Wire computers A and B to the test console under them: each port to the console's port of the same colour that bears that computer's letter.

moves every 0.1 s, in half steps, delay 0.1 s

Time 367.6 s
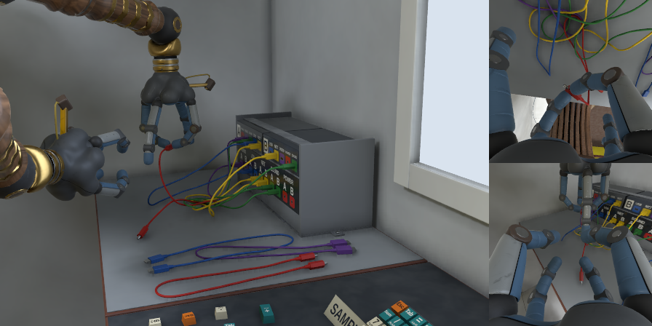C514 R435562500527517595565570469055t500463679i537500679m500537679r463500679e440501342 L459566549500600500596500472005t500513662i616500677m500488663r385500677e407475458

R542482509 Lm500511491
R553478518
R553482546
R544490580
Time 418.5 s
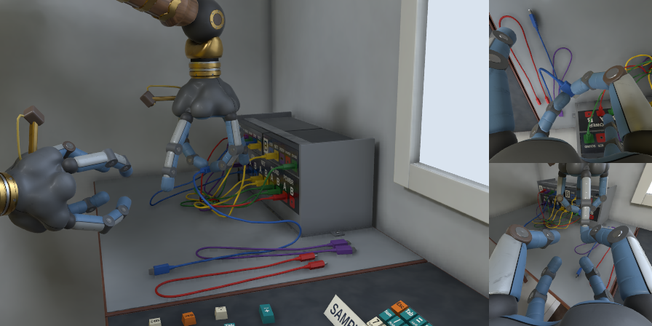C514 R450561454557517580551570449055t500463679i537500679m500537679r463500679e402501304 L487566493500600500418500557010t500515661i615500677m500486663r384500677e411461426

R558476500 Lt500492494m500514489
R564482527 Lt500493495m500513490
R567490561e606502567 Lt500493495m500511492
R572496592500500500500e600548581 Lt500494495m501510492r499500500
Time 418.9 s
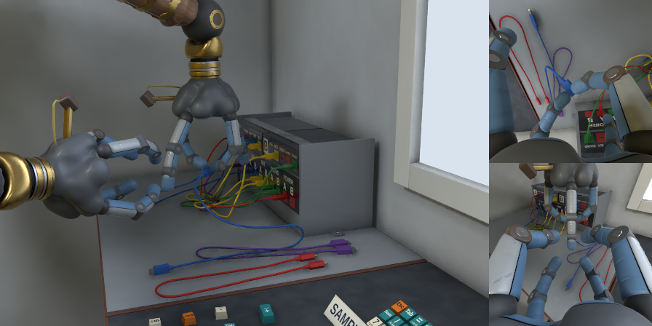C514 R462556459556517581551570450055t500463679i537500679m500537679r463500679e409496307 L486566493500600500418500557010t500515662i615500677m500486662r385500677e411461426

R576500605t500502500i498500500m500498500r503500500e597562595 Lm501509493
R558506586t500505500i495500500m500495500r506500500e590540591
R537512559t500505500
R520522536t500505500i495500500m500495500r506500500 Lt500494496
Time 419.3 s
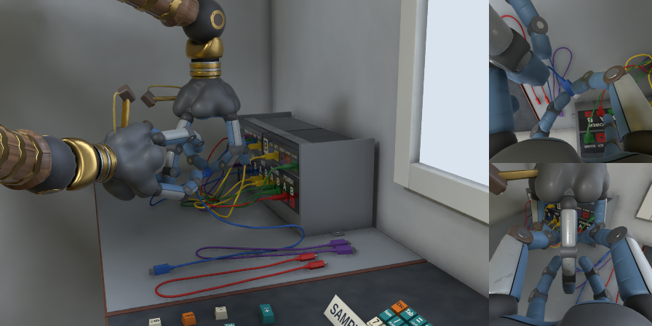C514 R477557479556517581551570450049t500466679i534500679m500534679r467500679e425506322 L487566493500600500418500557010t500515662i615500677m500486662r384500677e411461426

R512530521t500505500i495500500m500495500r506500500
R510532513t500505500i495500500m500495500r506500500 Lm501508494
R508528511t500505500i495500500m500495500r506500500
R505520509t500505500i495500500m500495500r506500500
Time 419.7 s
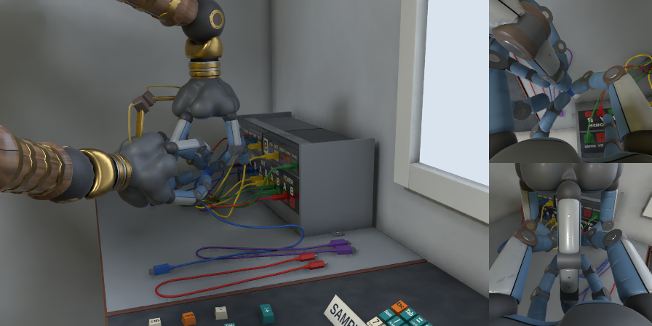C514 R481562484556517581551570450037t500472679i529500679m500529679r473500679e430511328 L486566493500600500418500557010t500515662i615500677m500486662r384500677e411461426

R503512506t500505500i495500500m500495500r506500500
Rt500505500i495500500m500494500r506500500
R499502499t500505500i495500500m500494500r507500499 L497498497
R497500497t500505500i494500500m500494500r507500499
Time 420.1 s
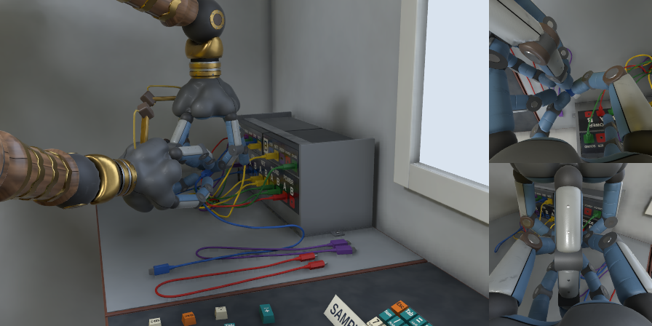C514 R482564485557517581551570450025t500479679i523500679m500523679r480500680e431514330 L487566493500600500418500557010t500515662i615500677m500486662r384500677e411461426

R497498497t500505500i494500500m500494500r506500500 L497498497
R499498499t500505500i494500500m500494500r503500500 L499498499
R501498501t500505500i494500500m500494500r501500499 L499498499
R503498500t500505499i494500499m500493499
